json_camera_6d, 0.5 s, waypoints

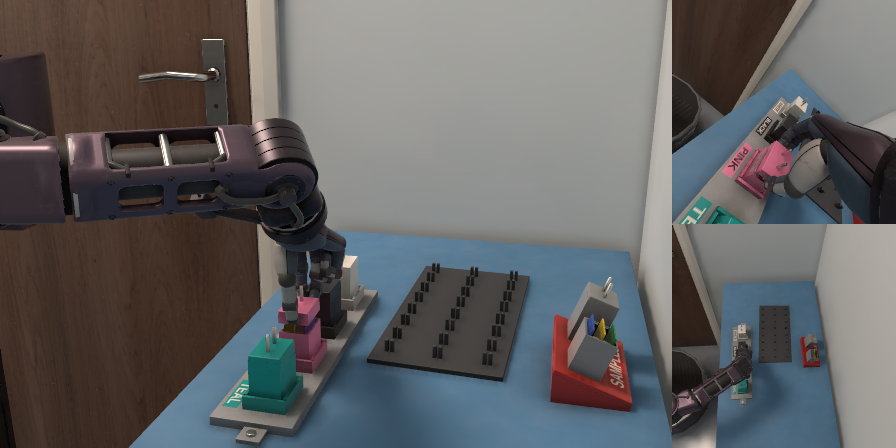R -39 86 821, 0 96 29, 27 -28 92, 39, tips 12 14 104, 20 65 105, 5 65 105, -8 36 47, -19 35 43. Base. Camera 400, -2 -96 -29
{"arm": {"position": [-0.039, 0.086, 0.821], "rotation": [-0.963, -0.079, 0.257, 0.269, -0.284, 0.920], "gripper": 0.039, "thumb": [0.012, 0.014, 0.104], "index": [0.020, 0.065, 0.105], "middle": [0.005, 0.065, 0.105], "ring": [-0.008, 0.036, 0.047], "little": [-0.019, 0.035, 0.043]}, "base": [0.000, 0.000, 0.000]}

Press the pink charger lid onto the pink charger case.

{"arm": {"position": [-0.039, 0.098, 0.825], "rotation": [-0.962, -0.084, 0.260, 0.274, -0.282, 0.920], "gripper": 0.024, "thumb": [0.015, 0.038, 0.098], "index": [0.019, 0.052, 0.103], "middle": [0.005, 0.054, 0.102], "ring": [-0.008, 0.035, 0.048], "little": [-0.018, 0.035, 0.043]}, "base": [0.000, 0.000, 0.000]}
